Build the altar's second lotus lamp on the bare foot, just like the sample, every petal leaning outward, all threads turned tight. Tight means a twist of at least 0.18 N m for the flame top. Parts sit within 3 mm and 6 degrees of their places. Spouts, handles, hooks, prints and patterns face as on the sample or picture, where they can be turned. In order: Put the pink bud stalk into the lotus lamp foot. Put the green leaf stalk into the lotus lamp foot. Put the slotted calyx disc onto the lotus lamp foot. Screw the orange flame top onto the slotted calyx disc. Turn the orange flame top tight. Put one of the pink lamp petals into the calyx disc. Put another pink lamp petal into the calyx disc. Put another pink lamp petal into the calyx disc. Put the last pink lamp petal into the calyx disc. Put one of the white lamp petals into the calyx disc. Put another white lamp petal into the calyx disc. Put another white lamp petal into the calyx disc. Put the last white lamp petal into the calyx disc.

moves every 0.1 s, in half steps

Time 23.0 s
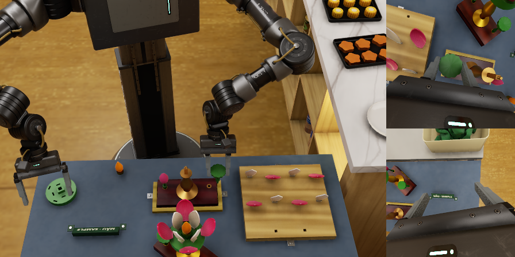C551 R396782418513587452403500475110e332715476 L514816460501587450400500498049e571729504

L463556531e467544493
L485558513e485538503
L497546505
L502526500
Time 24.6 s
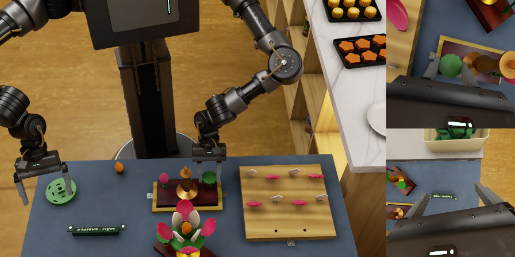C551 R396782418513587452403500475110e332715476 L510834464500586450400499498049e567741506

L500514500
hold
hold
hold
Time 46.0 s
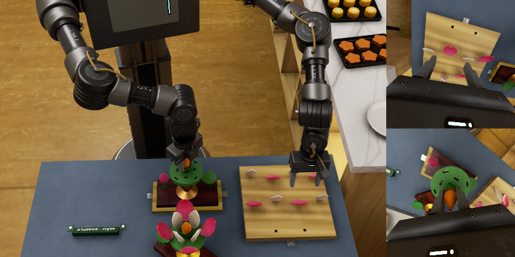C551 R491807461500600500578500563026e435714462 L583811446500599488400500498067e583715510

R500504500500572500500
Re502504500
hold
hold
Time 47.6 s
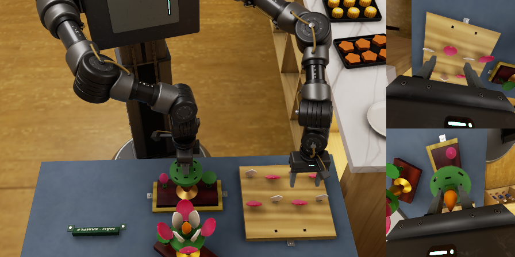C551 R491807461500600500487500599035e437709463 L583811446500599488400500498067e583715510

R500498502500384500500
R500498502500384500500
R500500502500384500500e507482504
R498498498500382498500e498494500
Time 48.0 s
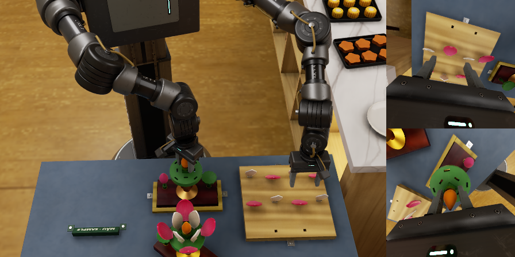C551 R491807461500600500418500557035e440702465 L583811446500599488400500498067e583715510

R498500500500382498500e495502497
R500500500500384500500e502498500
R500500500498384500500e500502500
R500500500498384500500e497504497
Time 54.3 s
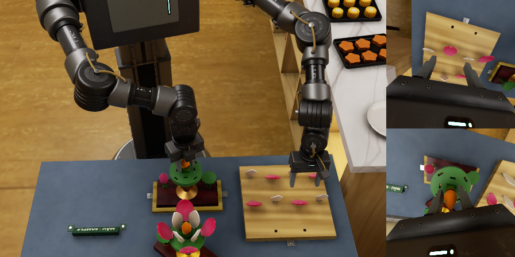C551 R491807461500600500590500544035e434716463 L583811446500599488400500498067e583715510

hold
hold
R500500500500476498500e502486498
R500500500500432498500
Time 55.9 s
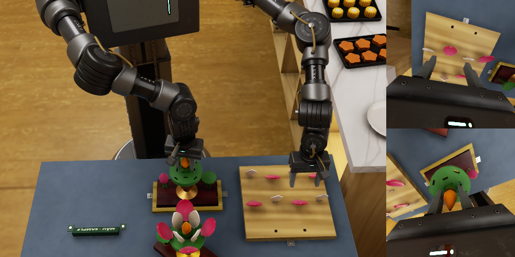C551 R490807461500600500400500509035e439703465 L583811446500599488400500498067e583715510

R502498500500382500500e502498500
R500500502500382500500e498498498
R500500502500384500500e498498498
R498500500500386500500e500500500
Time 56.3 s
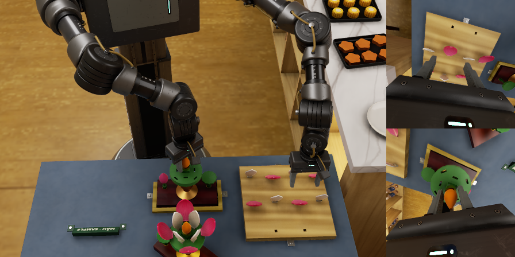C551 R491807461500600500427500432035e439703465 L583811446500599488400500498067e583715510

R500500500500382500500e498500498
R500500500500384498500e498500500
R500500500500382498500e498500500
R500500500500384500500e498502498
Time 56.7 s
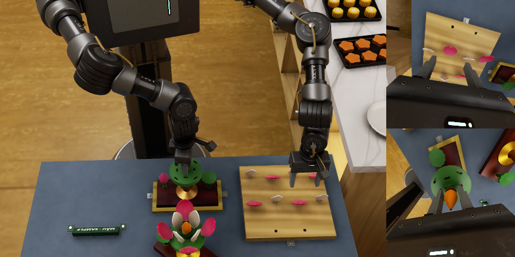C551 R491807461500600500501500400035e439702465 L583811446500599488400500498067e583715510

R500498500500384500500e498502498
R500500502500384500500e502498500
R498500500500382500500e500502500
R500500500500382500500e502496500
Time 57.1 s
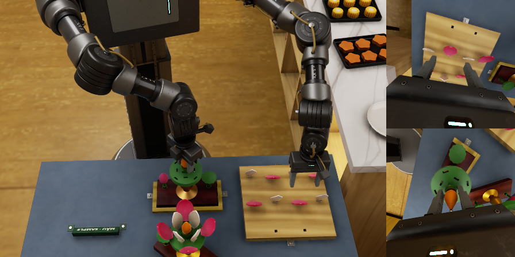C551 R490807461500600501575500434035e439703465 L583811446500599488400500498067e583715510

R500500500500384498497e500494500
R500498500500384498500
R498500502500408500500
R500500502500454500500
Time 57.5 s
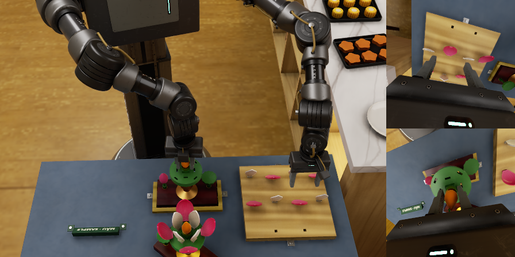C551 R490807461500600501600500498032e441700466 L583811446500599488400500498067e582715510

R500500500500486500500
hold
R500500500500500500488
R500498500
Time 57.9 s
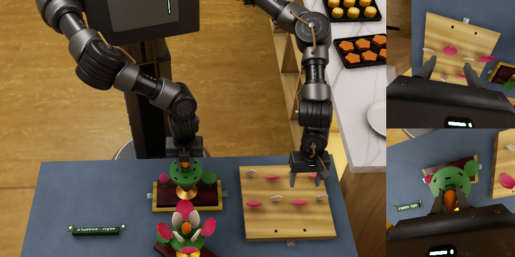C551 R491807461500600501600500501026e441699466 L583811446500599488400500498067e582715510

hold
hold
R500498500500502500492
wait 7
R500496500500546500500
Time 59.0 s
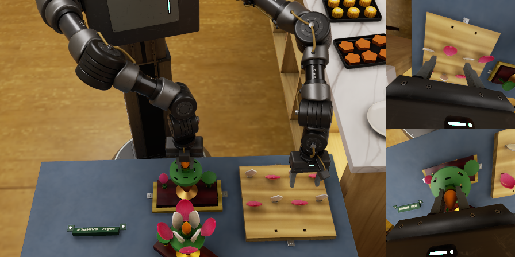C551 R491807461500600501600500500026e441699466 L583811446500599488400500498067e582715510

R500498500500592500500
R500498500500614500500
R500498502500614500500
R500498502500618500500
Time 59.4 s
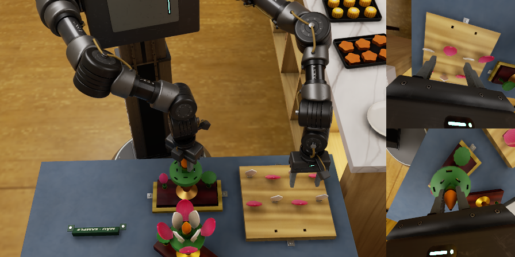C551 R491807461501600500575500434026e438705464 L583811446500599488400500498067e583715510

R500496502500616500500
R500496502500616500500
R500496502502616500500
R500498502502616500500e492520498
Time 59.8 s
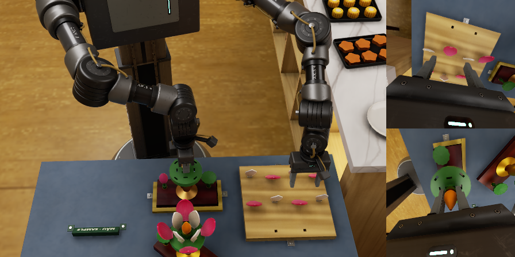C551 R491807461501600500501500400026e435712463 L583811446500599488400500498067e583715510

R500498502502616500500e496512499
R500498502502616500500e500500500
R499498504502616500500e500500500
R499498504502618500500e502498500
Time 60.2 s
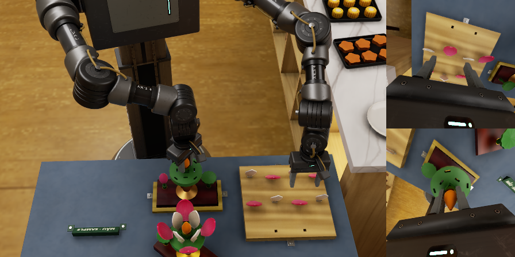C551 R491807461500600500435500424026e435713462 L583811446500599488400500498067e583715510

R499496504502618500500e500500500
R499496504502616500500e500500500
R499496504502618500500e500500500
R500496502502616498500e498500498
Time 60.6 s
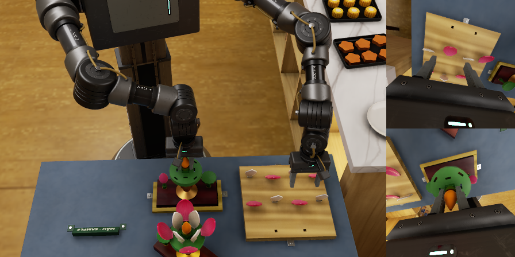C551 R490807461500600499400500508026e435713463 L583811446500599488400500498067e583715510

R500498502502618498500e500498498
R502498502502616498500e496498499
R502498502502616498500e494502499
R502498502500616498500e494500499
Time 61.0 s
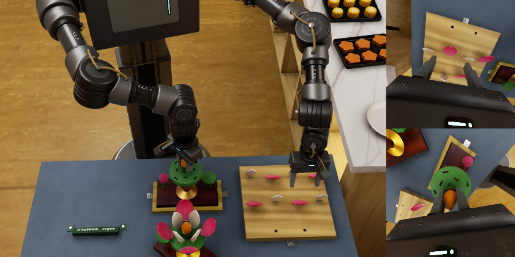C551 R490807461500600500439500579026e435713463 L583811446500599488400500498067e583715510

R502498502500616498500e496492499
R502498502500618498500e494496499
R502496502500618498500e497500497
R502496502500616498500e497502497
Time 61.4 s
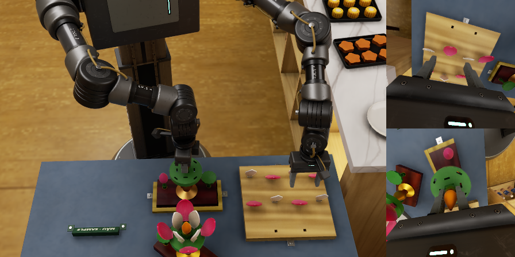C551 R490807461500600500518500598026e435713463 L583811446500599488400500498067e583715510

R502498500500616498500e498502498
R502498500500616500500
R502498500500610500500e490518500
R500496500500572500500
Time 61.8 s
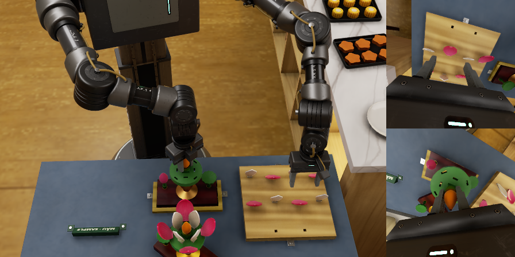C551 R490807461500600500584500555026e435715463 L583811446500599488400500498067e583715510

hold
hold
hold
R500496500500500500510
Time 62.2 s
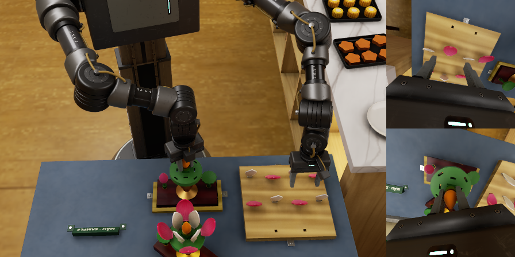C551 R490807461500600500590500544026e434716463 L583811446500599488400500498067e583715510

R500496500500500500509
hold
hold
R498502500500474500500
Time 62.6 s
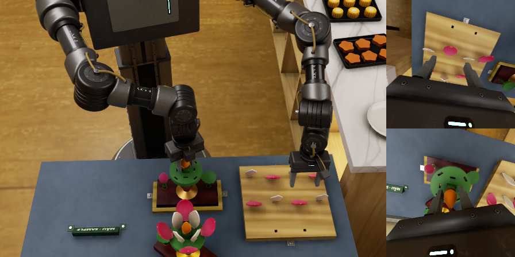C551 R491806461500600500590500544035e434716462 L583811446500599488400500498067e583715510

R500502500500430500500
R500500500500398500500
R500498502500386498500e508466500
R500498502500384498500
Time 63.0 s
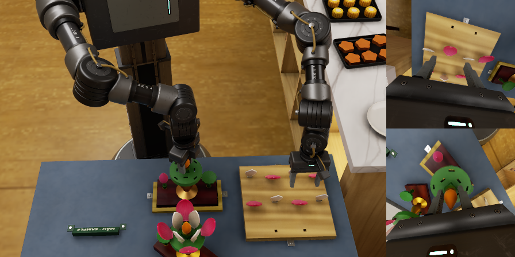C551 R491807461500600500547500588035e435711463 L583811446500599488400500498067e583715510

R500500502500384500500
R500500502500382500500
R498500500500384500500e513464505
R498500500500384500500
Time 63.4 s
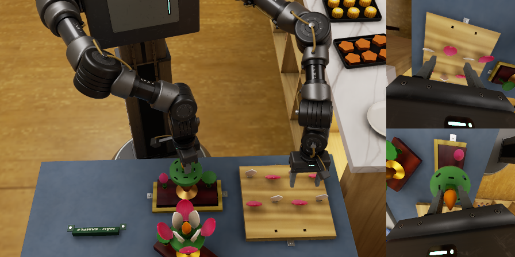C551 R490807461500600501457499590035e438705464 L583811446500599488400500498067e583715510

R500498500498386500500e507480504
R500498500500386498500e498500500
R500500500500384498500
R498500500500384500500e500500500
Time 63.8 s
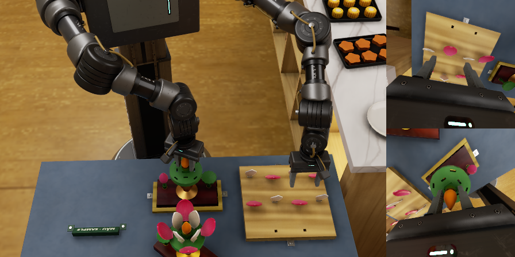C551 R491807461500600501404500529035e439702465 L583811446500599488400500498067e583715510

R500500500498384500500e500502500
R500500500500384500500e498502498
R500498500500382500500e498498498
R500500502500384500500e498500498
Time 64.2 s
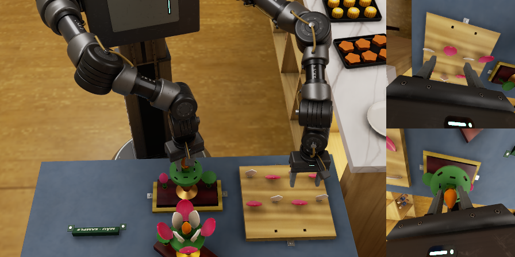C551 R490807461500600500414500449035e439702465 L583811446500599488400500498067e583715510

R500502502500382498500e497500497
R500500500500384498500e498500500
R500498500500384500500e498500498
R500500500498384500497e500500500
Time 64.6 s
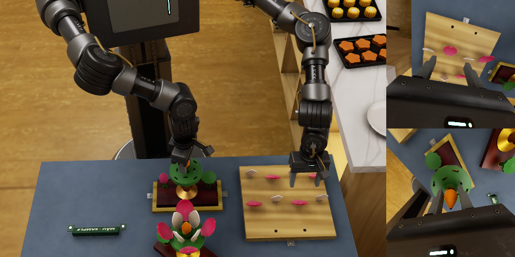C551 R491807461500600501479501402035e439703465 L583811446500599488400500498067e583715510

R500498500498384500500e500498500
R498500502500406500500
R500498500500452500500
hold
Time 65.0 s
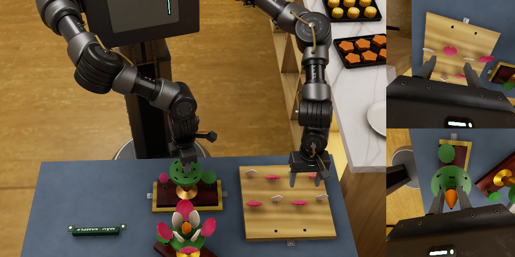C551 R490807462500600500532500405032e439702465 L583811446500599488400500498067e583715510

hold
R500500500500502500488
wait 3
R500500502500500500493
hold
hold
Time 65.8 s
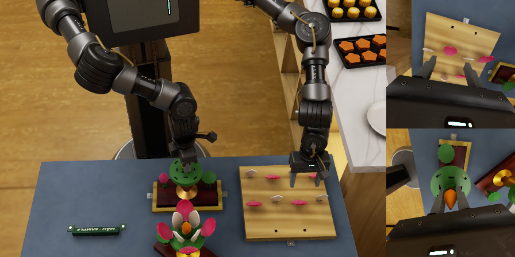C551 R491807461500600500531500405026e439702465 L583811446500599488400500498067e583715510

R500500502500546500500
R500500502500592500500
R500500502500616500500
R500500502500618500500
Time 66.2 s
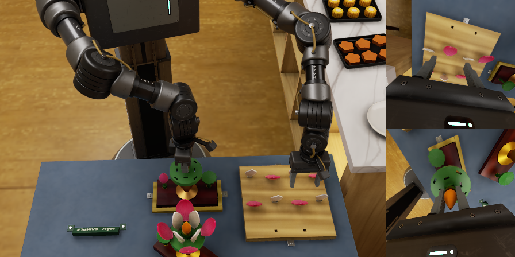C551 R491807461500600500480500402025e437706464 L583811446500599488400500498067e583715510

R500500502502618500500
R500500500502620500500
R498500500502622500500
R498500502500624500500e492516498
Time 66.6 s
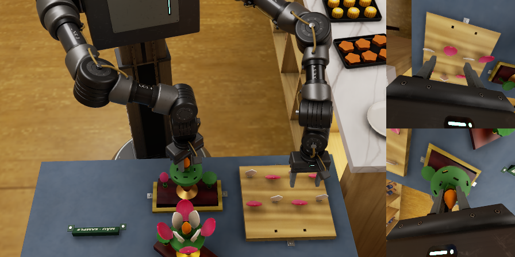C551 R491807461500600500416500445026e435713463 L583811446500599488400500497067e583715510

R497500503502626500500e498504500
R498500502500626500500e498504500
R498500502502626500500e498500500
R498500500500626500500e498500500
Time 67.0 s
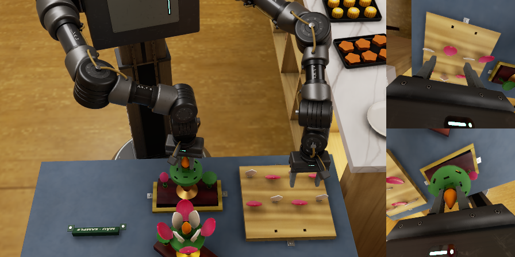C551 R491807462500600500403500525027e435713463 L583811446500599488400500498067e583715510

R497500497500626500500e500502498
R498500500500626500500e498504500
R498500502502626500500e498504500
R498500500502626500490e498502500
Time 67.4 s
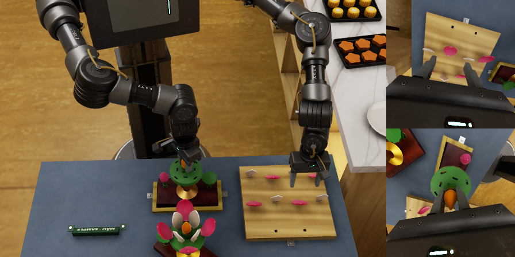C551 R491807461500600500444500583026e435713463 L583811446500599488400500498067e583715510

R498500500500626500500e496504499
R496502499500626502500e498502502
R496502501502626500500e502502498
R494502501502628502500e496506501
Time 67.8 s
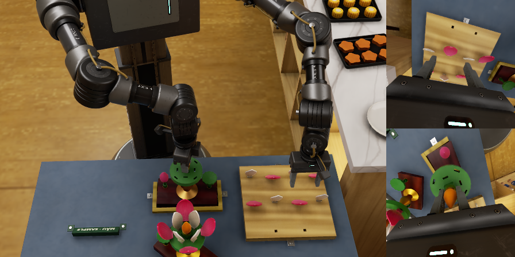C551 R491807461500600500533500594026e435713463 L583811446500599488400500497067e583715510

R496502501502628500500
R493502503502620500500
R495502503502584500500
hold
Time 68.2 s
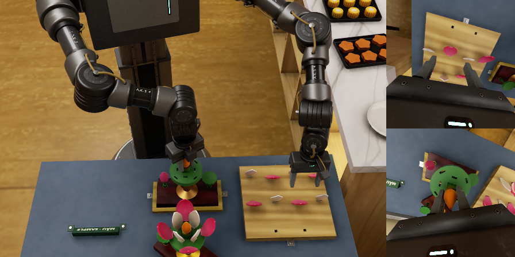C551 R491807461500600500586500550026e434717462 L583811446500599488400500498067e583715510

hold
hold
R495502503502510500512
hold
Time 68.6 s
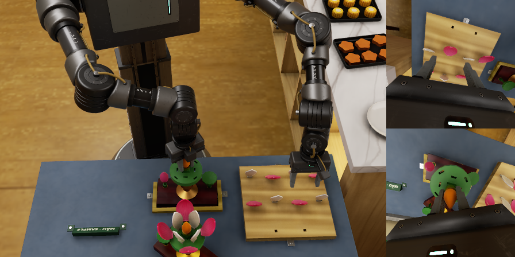C551 R491807461500600500588500548026e434717462 L583811446500599488400500498067e583715510

hold
hold
hold
hold
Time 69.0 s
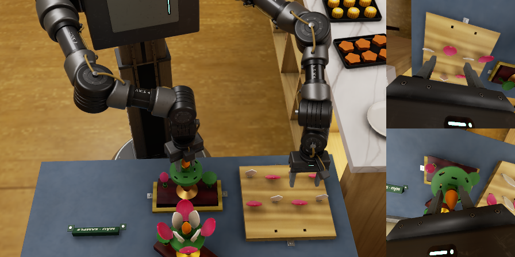C551 R490807461500600501590500544038e434717462 L583811446500599488400500498067e583715510

hold
hold
hold
hold
R500482500e502470498 L500522498
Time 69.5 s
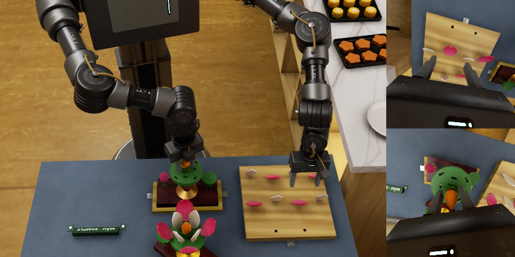C551 R490807461500600501590500544038e434717462 L583811446500599488400500497067e583715510

R500458500e501450496 L500548498
R496432499e493436492 L500570498
R488418499500498500500e485418493 L501576494500502498500
R466416499500490500500e466414488 L499580494
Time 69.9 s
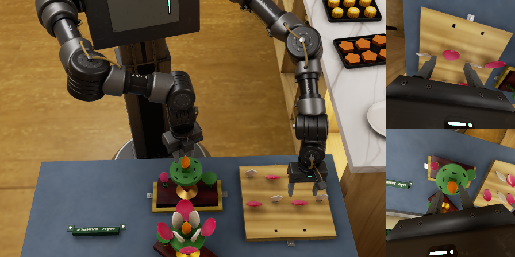C551 R489792461500600500589500545038e432704461 L583826445500599489400500498067e577724507

R441428497500484500500e444428484 L497576493
R417452494500480500500e421442479 L498566498
R403472493500476500500e414450481 L499546496
R393488493502472500500 L500528498
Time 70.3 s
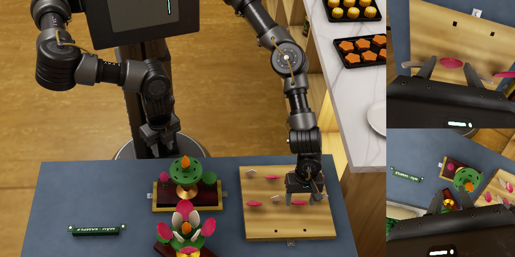C551 R472784460501600500581500559038e418691457 L583838444501599489400500498067e568735504

R395492495502472500500
R393494493500472500500
R395494493500472500500
R393494493502472500500e399482502
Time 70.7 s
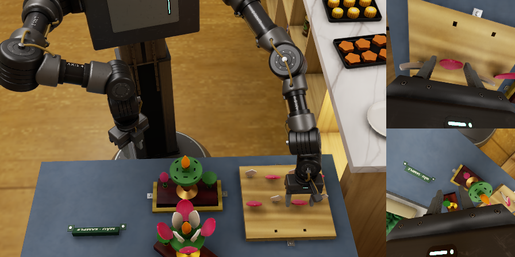C551 R449782459501600500567499574038e396688455 L583839444501599488400501498067e567737504

R393494493502472502500e402482507
R399494494500474502500
R405494495500476500500
R427494496500480500500
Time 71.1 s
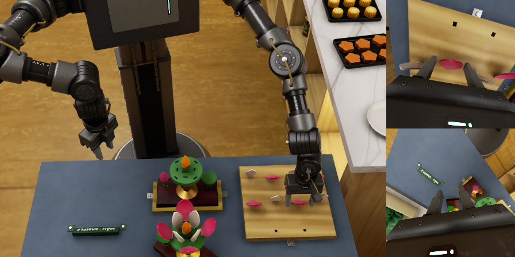C551 R429781457501600500553499585038e376686457 L583838444501599488400501498067e567736504

R449496497500486500500
R476498499 L500500500
hold
hold
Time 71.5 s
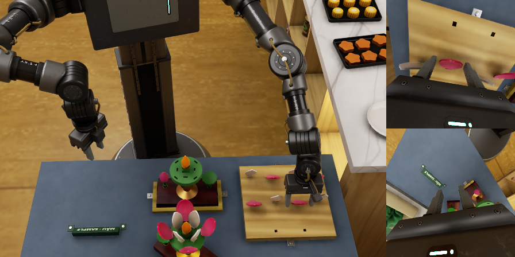C551 R424781457501600500549499587038e369686459 L583838444501599488400501498067e567736504

hold
R500500500
L500498500500500500467
hold
